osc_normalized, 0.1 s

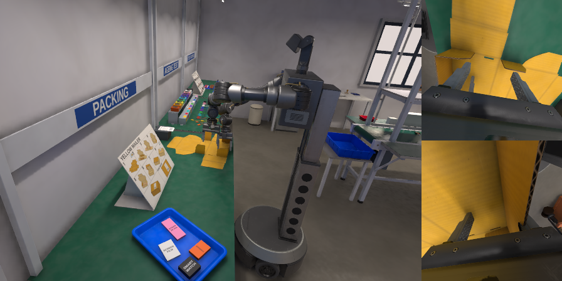R 440 -46 21, -11 34 -93, -99 -3 10, 80. L 529 53 112, 1 0 -100, 100 4 1, 84. Base. Camera 254 1450 774, 17 -89 -42, -97 -23 8

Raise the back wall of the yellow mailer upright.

[0.000, 0.000, 0.000, 0.000, 0.000, 0.000, -0.45, 0.087, 0.006, -0.017, 0.000, 0.000, 0.000, -0.53, 0.000, 0.000, 0.000]
